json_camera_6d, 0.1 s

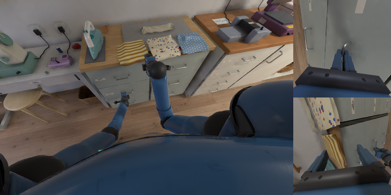R 4 -211 620, -19 -42 89, 13 88 45, 90. L -229 -38 1020, -19 -41 89, -14 -89 -44, 10. Base. Camera 1334, 0 -48 -88
{"right": {"position": [0.004, -0.211, 0.620], "rotation": [0.973, -0.199, 0.116, 0.127, 0.885, 0.448], "gripper": 0.090}, "left": {"position": [-0.229, -0.038, 1.020], "rotation": [-0.971, 0.209, -0.113, -0.141, -0.889, -0.436], "gripper": 0.010}, "base": [0.000, 0.000, 0.000]}

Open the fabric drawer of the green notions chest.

{"right": {"position": [0.004, -0.211, 0.620], "rotation": [0.973, -0.199, 0.116, 0.127, 0.885, 0.448], "gripper": 0.090}, "left": {"position": [-0.228, -0.035, 1.018], "rotation": [-0.973, 0.201, -0.118, -0.131, -0.891, -0.435], "gripper": 0.000}, "base": [0.000, 0.000, 0.000]}
